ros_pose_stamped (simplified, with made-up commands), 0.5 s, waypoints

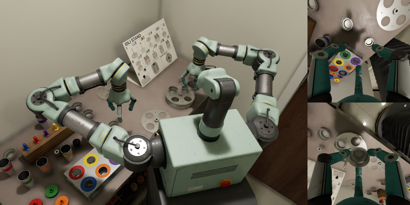R 508 -158 172, 4 3 -100, -66 75 0, 48, tips 0 -32 146, 28 16 146, -27 16 146. L 349 239 204, 1 0 -100, 32 -95 0, 73, tips 0 45 146, 39 -22 146, -38 -23 147. Base. Camera -335 273 969, 67 -18 -72, -21 -98 4
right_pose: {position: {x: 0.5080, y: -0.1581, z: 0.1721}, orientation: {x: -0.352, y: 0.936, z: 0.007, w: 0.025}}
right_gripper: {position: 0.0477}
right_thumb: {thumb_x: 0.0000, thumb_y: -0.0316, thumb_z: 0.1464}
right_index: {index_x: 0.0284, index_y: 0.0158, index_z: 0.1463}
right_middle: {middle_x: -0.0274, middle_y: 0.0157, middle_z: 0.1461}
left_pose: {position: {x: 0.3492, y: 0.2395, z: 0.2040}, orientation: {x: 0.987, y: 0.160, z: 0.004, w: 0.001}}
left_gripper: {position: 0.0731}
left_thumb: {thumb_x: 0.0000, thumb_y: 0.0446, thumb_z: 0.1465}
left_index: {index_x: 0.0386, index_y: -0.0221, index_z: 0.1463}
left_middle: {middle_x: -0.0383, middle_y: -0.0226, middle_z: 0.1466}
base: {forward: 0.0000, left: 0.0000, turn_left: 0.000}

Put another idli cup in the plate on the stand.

right_pose: {position: {x: 0.5242, y: -0.1612, z: 0.0910}, orientation: {x: -0.352, y: 0.936, z: 0.007, w: 0.026}}
right_gripper: {position: 0.0330}
right_thumb: {thumb_x: 0.0000, thumb_y: -0.0235, thumb_z: 0.1441}
right_index: {index_x: 0.0190, index_y: 0.0093, index_z: 0.1428}
right_middle: {middle_x: -0.0186, middle_y: 0.0107, middle_z: 0.1440}
left_pose: {position: {x: 0.3467, y: 0.3831, z: 0.1909}, orientation: {x: 0.967, y: 0.256, z: 0.011, w: -0.006}}
left_gripper: {position: 0.0733}
left_thumb: {thumb_x: 0.0000, thumb_y: 0.0449, thumb_z: 0.1465}
left_index: {index_x: 0.0390, index_y: -0.0224, index_z: 0.1464}
left_middle: {middle_x: -0.0386, middle_y: -0.0230, middle_z: 0.1466}
base: {forward: 0.0000, left: -0.0001, turn_left: 0.000}
